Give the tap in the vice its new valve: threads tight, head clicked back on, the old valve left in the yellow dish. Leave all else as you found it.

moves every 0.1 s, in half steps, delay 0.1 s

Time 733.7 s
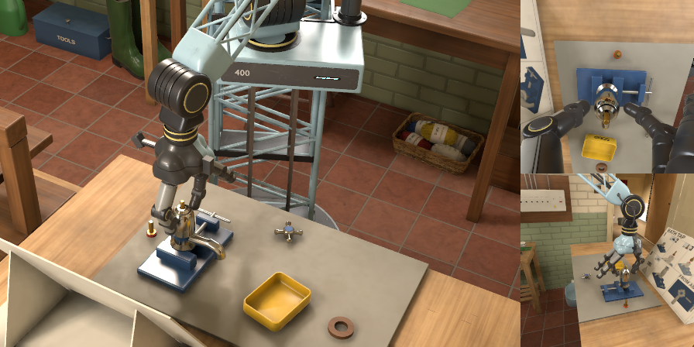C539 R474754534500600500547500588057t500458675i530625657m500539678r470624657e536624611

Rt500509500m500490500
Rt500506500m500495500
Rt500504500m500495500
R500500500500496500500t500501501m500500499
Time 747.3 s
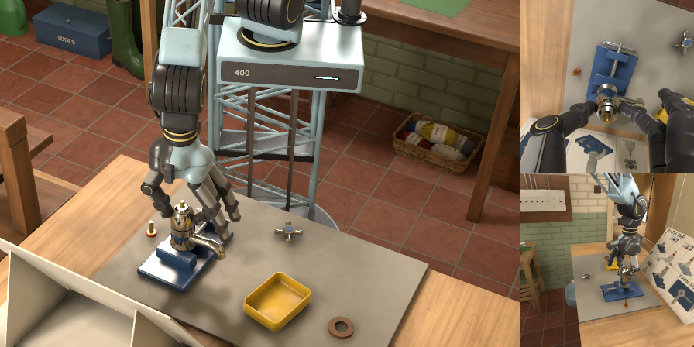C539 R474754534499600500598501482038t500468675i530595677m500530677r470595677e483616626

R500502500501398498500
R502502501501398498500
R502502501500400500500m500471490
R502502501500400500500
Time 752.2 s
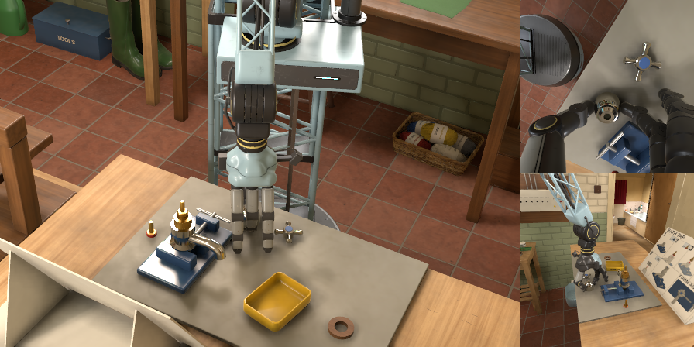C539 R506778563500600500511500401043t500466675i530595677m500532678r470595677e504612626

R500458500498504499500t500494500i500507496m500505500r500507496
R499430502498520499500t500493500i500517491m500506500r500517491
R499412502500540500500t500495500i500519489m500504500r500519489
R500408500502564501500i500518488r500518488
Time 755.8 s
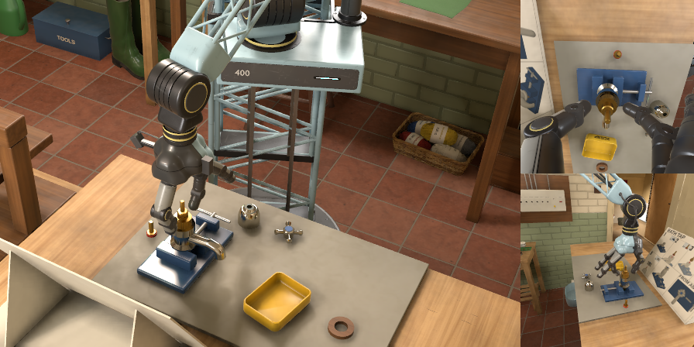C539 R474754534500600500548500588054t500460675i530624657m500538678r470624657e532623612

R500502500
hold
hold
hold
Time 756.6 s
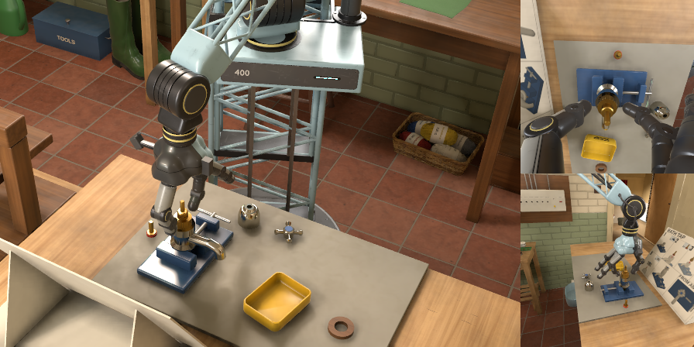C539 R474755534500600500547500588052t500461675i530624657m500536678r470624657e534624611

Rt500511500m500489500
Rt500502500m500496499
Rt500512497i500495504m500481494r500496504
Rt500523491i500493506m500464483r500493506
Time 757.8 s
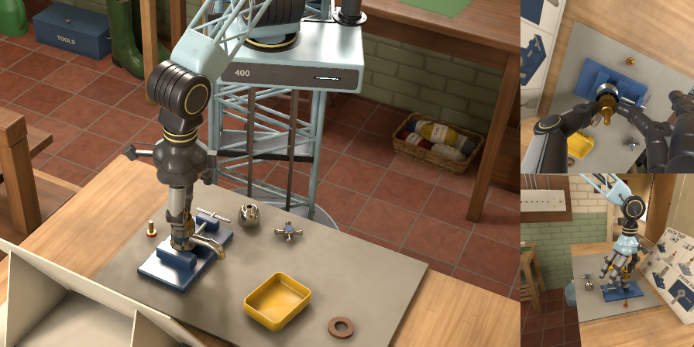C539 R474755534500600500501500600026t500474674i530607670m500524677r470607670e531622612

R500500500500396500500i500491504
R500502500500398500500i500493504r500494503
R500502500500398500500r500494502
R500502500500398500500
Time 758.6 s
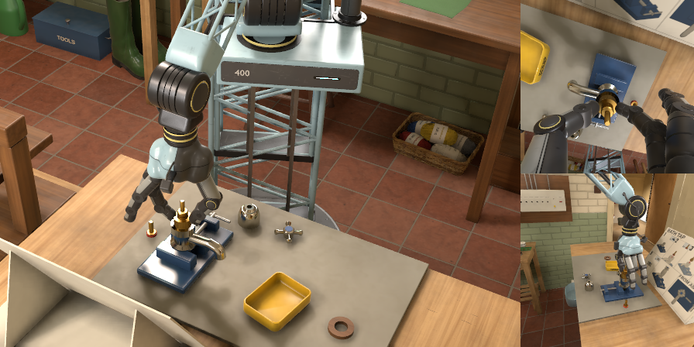C539 R474755534500600500400500506026t500475674i530595677m500524677r470594676e512616619

R501502498500398500500
R501502498500398500500
R501502498500400500500
R501502498500398500500
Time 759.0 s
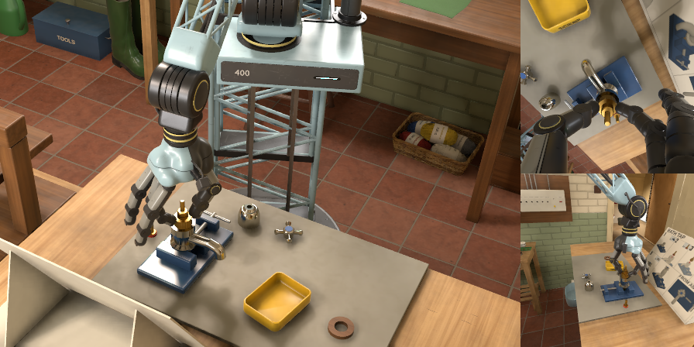C539 R474755534500600500421500439026t500475674i530595677m500524677r470594676e505615621

R501502498500398500500
R501502498500398500500
R503502499500400500500
R503502499498400499500
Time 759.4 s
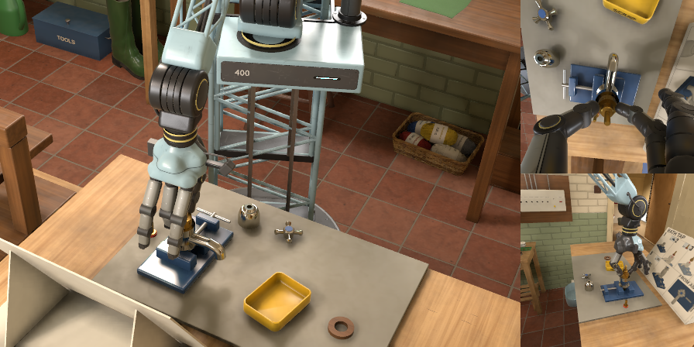C539 R474755534500600500471500404026t500475674i530595677m500524677r470594676e499615622

R503502499498398499500
R502502501500398500500
R503502499500398500500
R503502499500398500500
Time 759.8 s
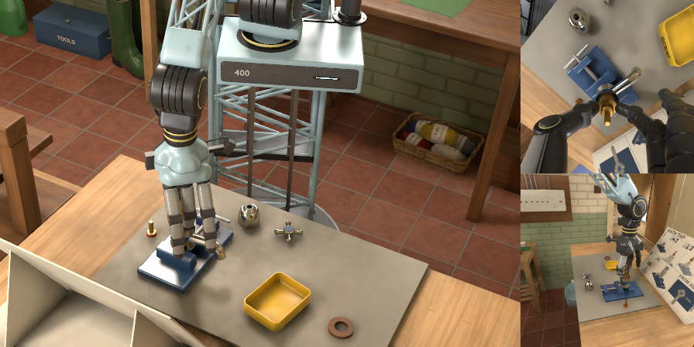C539 R474754534500600500540500409026t500475674i530595677m500524677r470594676e492615624

R502502501500398500500
R503502499500400500500
R502502501501400498500
R502502501501398498500
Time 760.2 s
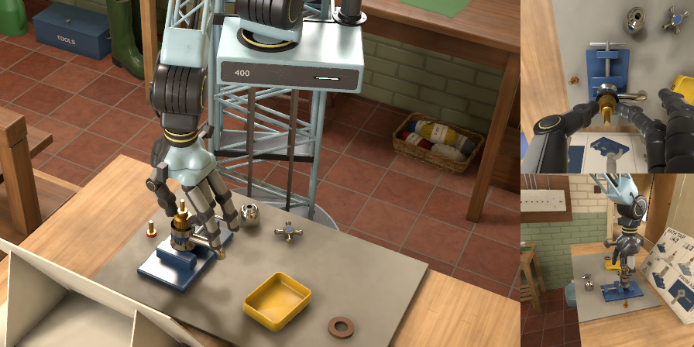C539 R474754534499600500590501457026t500474674i530595677m500523677r470594676e485615626

R502504501501398498500
R502502501500398500500
R502502501500398500500
R502504501501398498500
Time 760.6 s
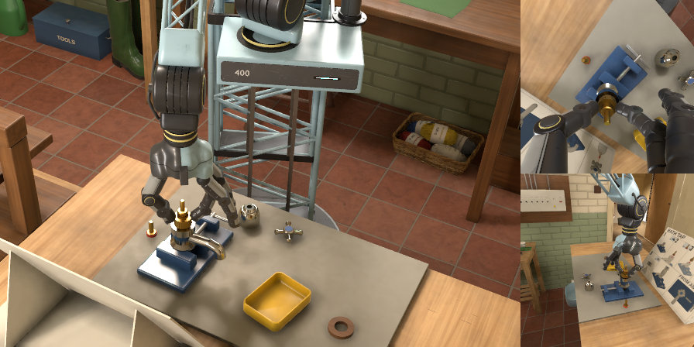C539 R474754534499600500596501527026t500475674i530595677m500524677r470594676e478617627

R502504501501400498500
R502504501501400498500
R502504501500406500500e450518508
R502504501501420498500
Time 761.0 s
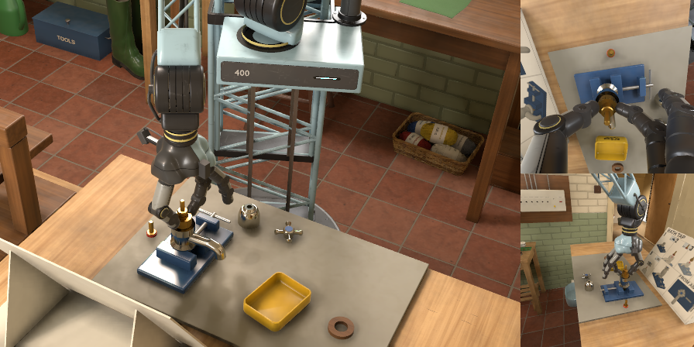C539 R474754534500600500556500583026t500475674i530595677m500524677r470594676e469619629

R502504501501446498500
R502504501501474498500
hold
hold
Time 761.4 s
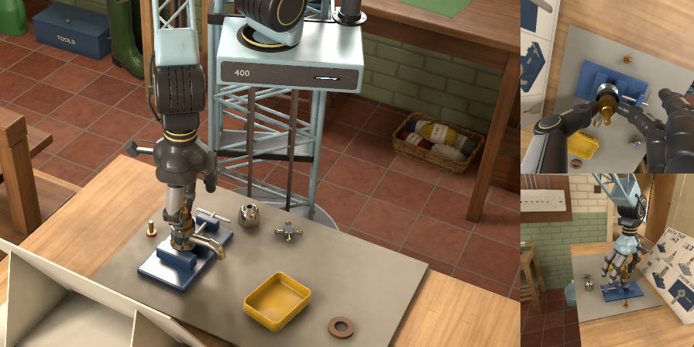C539 R474754534500600500518500598026t500475674i530595677m500524677r470594676e463621630

Rt500523491m500463483
R502504501500504500500t500508498m500487496
Rt500499500m500500501
R502504501502506501500m500501500
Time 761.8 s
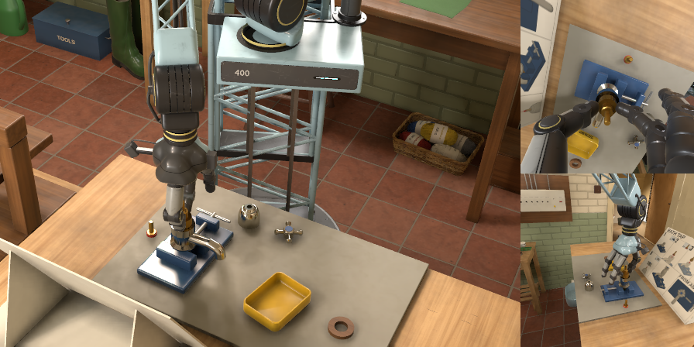C539 R474754534500600499518501598028t500474675i530595677m500525677r470594676e463621631

R502504501502526501500t500499500
R502504501500550500500m500500499
R502502501500576500500t500497500i500504498m500502500r500504498
R499500502500592500500t500493500i500512493m500506500r500512494
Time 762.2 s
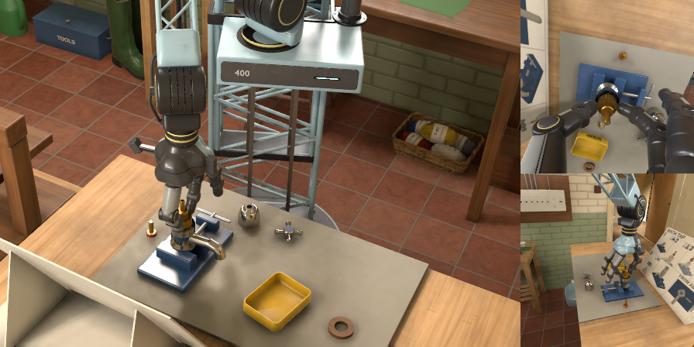C539 R475755534500600500539500592032t500472675i530595677m500526677r470594676e465621630

R497500501500602500500t500492500i500517491r500516491
R499498502500602500500t500494501i500519488r500520488
R500500500500602500500t500498501i500516489
R501500498500602500500i500507495r500510493
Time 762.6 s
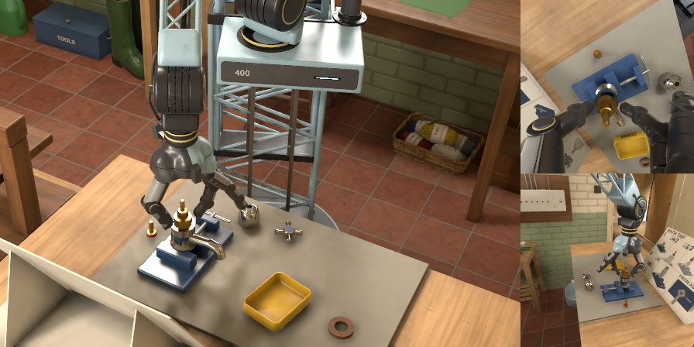C539 R474755534500600500589500545045t500464675i530614666m500532678r470613665e473618628

R500500500500602500500i500506495r500508494
R500498500500600500500i500505495
R497498501500600500500i500506495r500505496
R500500500500600500500
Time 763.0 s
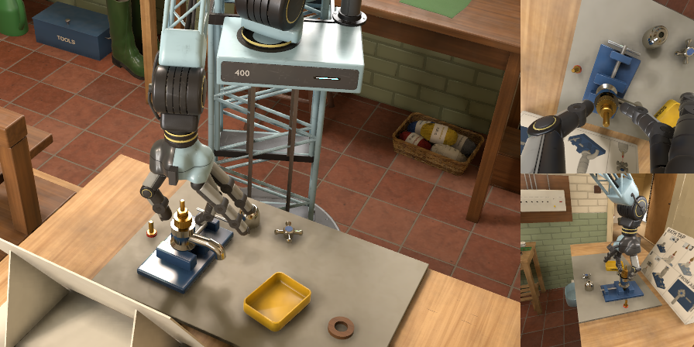C539 R474755534500600500597500475045t500465676i530621660m500532678r470623658e481616627

R500500500500602500500
R500500500500602500500
R500500500500602500500
R500500500500600500500
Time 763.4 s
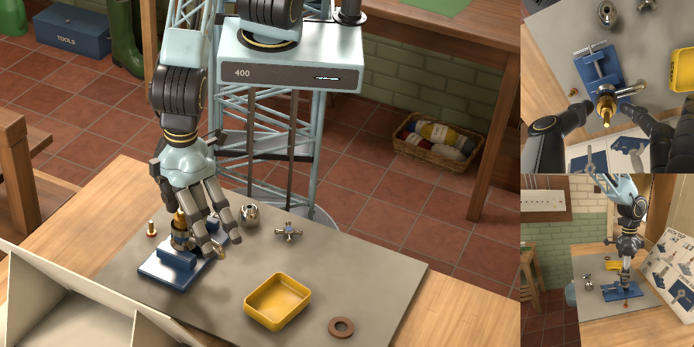C539 R474755534500600500557500418045t500465676i530625657m500532678r470624657e489615625

R500500500500600500500
R500498500500600500500
R500498500500602500500
R500500500500602500500
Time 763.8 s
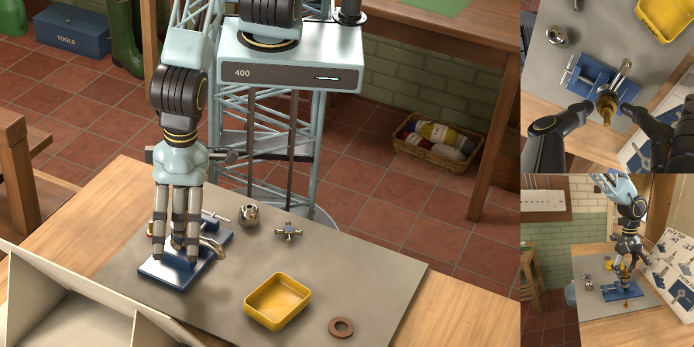C539 R474755534500600500490500401045t500465676i530625657m500532678r470624657e496615623

R500500500500600500500
R500500500500600500500
R500500500500600500500
R502500501500602500500
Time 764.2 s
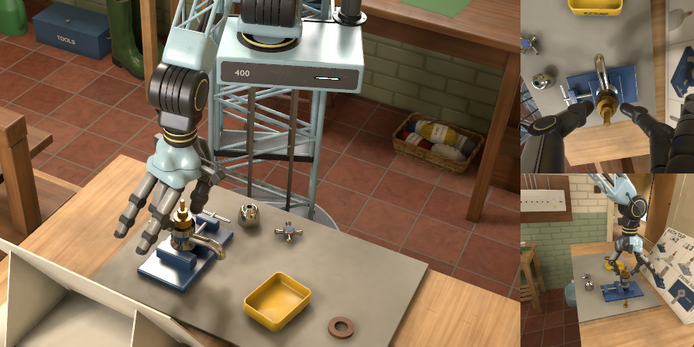C539 R474755534500600500427500432045t500465676i530625657m500532678r470624657e503615621

R500500500500602500500
R500500500500602500500
R500500500500600500500
R500500500500600500500
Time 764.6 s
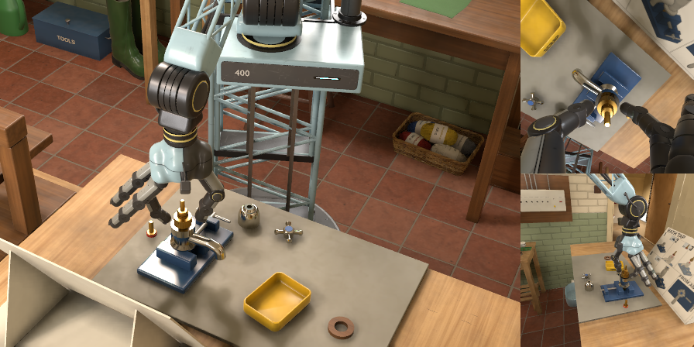C539 R474755534500600500400500497045t500465676i530625657m500532678r470624657e510616619

R500500500500600500500
R500500500500602500500
R500500500500602500500
R500500500500602500500
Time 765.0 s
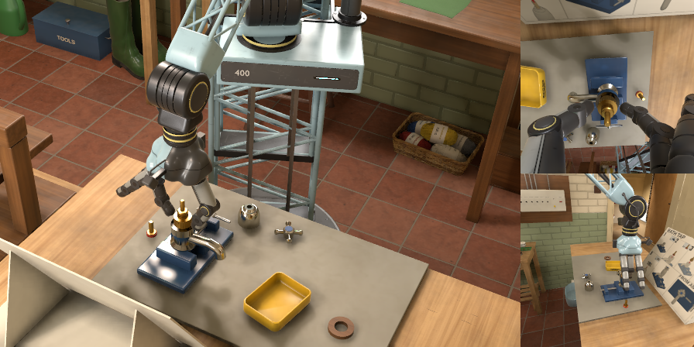C539 R474755534500600500422500563045t500465676i530625657m500532678r470624657e518618617

R500500500500600500500
R500500500500600500500
R500500500500600500500
R500500500500602500500
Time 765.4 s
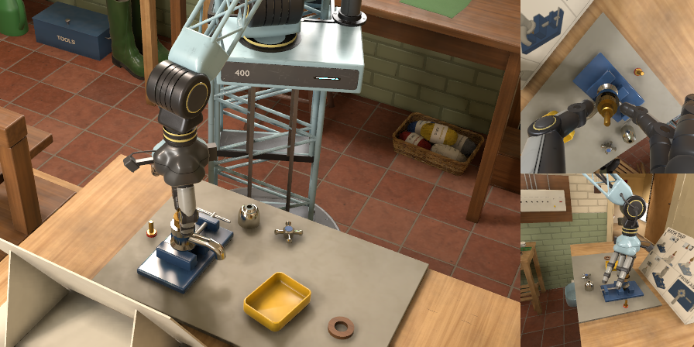C539 R474755534500600500482500598045t500465676i530625657m500532678r470624657e526620614

R500500500502594501500
R500500500502580501500
R500500500500554500500
R497500501500526500500
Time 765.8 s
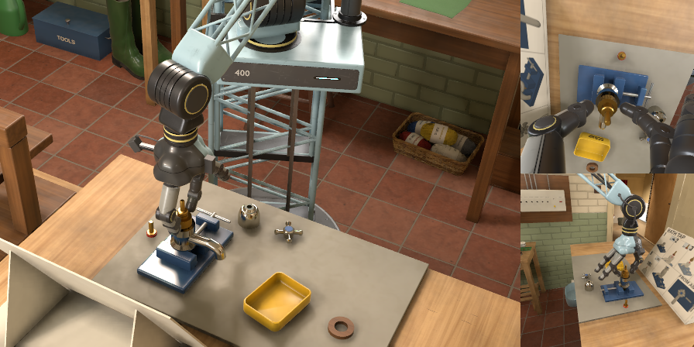C539 R474755534500600500542500591045t500465676i530625657m500532678r470624657e534624611

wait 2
R500500500
Rt500502500m500499500
R500500500500498500500t500505500m500496500
Rt500508500m500492500
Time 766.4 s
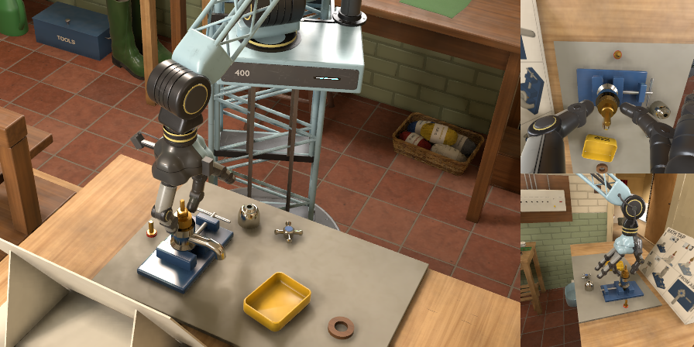C539 R474754534500600500548500588044t500465676i530625657m500532678r470624657e536625611

R499500502500498500500t500503500m500498500
Rt500508498i500498501m500488497r500497502
Rt500520493i500495504m500471489r500493506
R500500500500496500500t500530487i500493506m500456478r500492506
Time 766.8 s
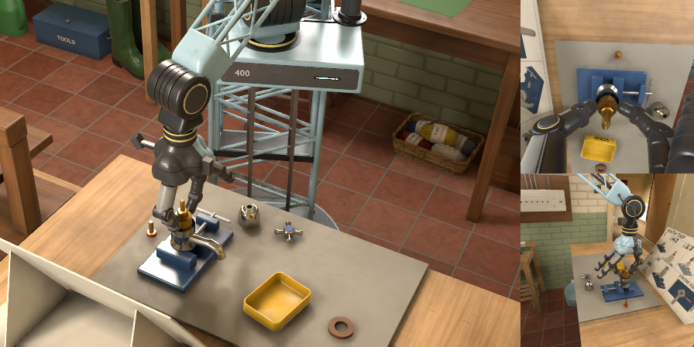C539 R474755534500600500547500589033t500471676i530624658m500527677r470624658e536625611

R501500498500474500500t500532486i500492506m500455475r500492506
R501500498500448500500t500532486i500492506m500454475r500492506
R500500500500424500500t500531486i500492506r500492505
R500500500500408500500i500492505r500492505
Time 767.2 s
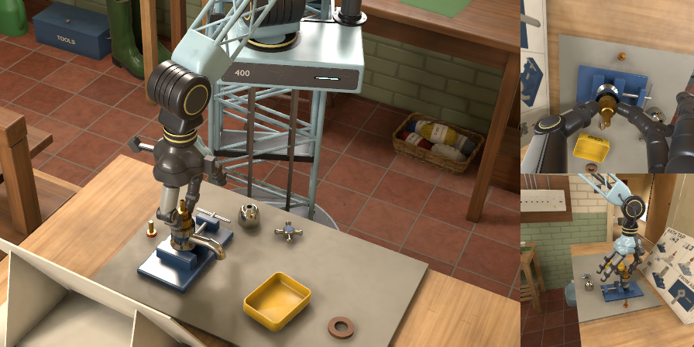C539 R474755534500600500531500595027t500474675i530615665m500524677r470614665e533624611

R500500500500400500500i500492505r500492505
R502500501498398499500i500492505r500492505
R502500501498398499500i500492505r500492504
R500500500500398500500i500492505r500492504
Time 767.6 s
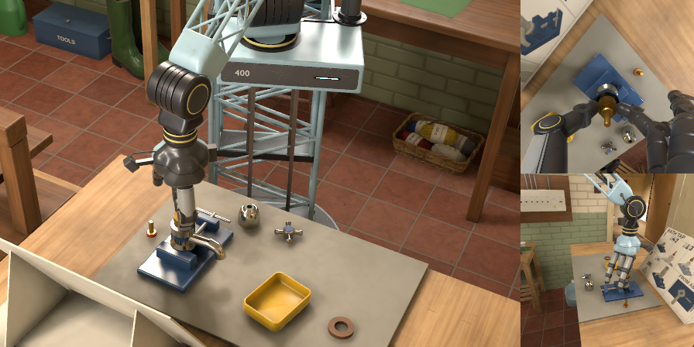C539 R474755534500600500465500594027t500474675i530606671m500524677r470605671e525620614

R500500500500400500500i500494503r500493504
R500500500500400500500
R500500500500398500500
R500500500500398500500i500498501r500498501
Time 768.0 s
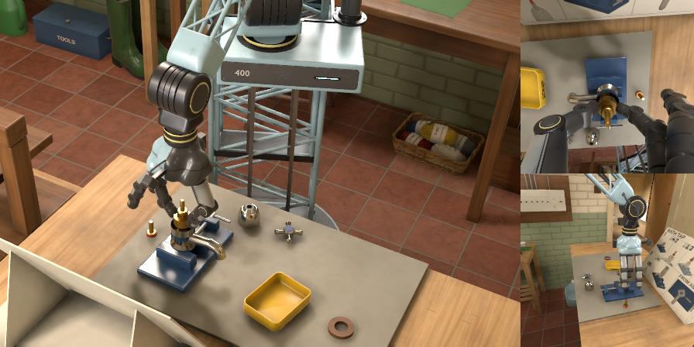C539 R474755534500600500413500549027t500474675i530598675m500524677r470596676e517618617

R500500500501398498500
R500500500501400498500
R500500500500400500500
R500500500498398499500
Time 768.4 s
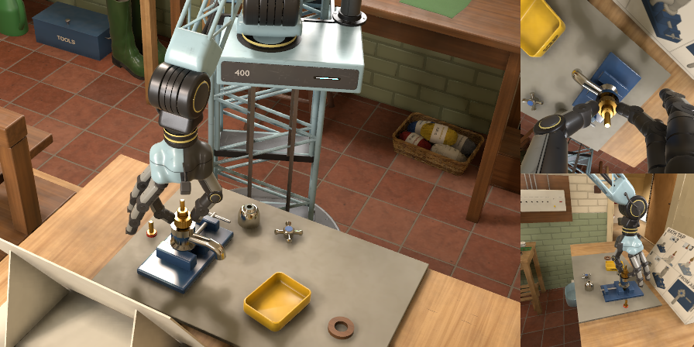C539 R474755534500600501404500471027t500474675i530596676m500524677r470595676e508616620

R500500500498398499500
R500500500501398498500
R500500500500400500500
R500500500500400500500
